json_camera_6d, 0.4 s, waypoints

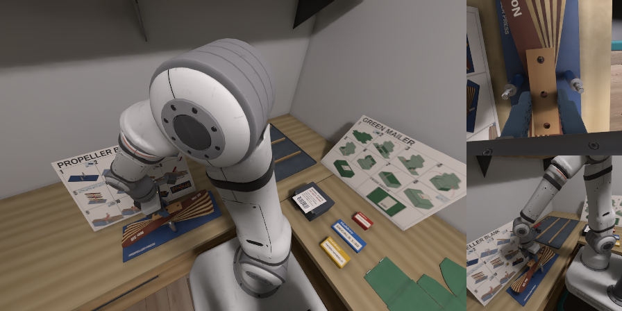R -251 196 567, 11 66 74, 45 63 -63, 29. Base. Camera 660, 0 -70 -71
{"arm": {"position": [-0.251, 0.196, 0.567], "rotation": [0.886, -0.402, 0.230, 0.450, 0.634, -0.629], "gripper": 0.029}, "base": [0.000, 0.000, 0.000]}

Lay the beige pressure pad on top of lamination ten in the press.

{"arm": {"position": [-0.253, 0.198, 0.570], "rotation": [0.885, -0.409, 0.221, 0.450, 0.636, -0.626], "gripper": 0.000}, "base": [0.000, 0.000, 0.000]}
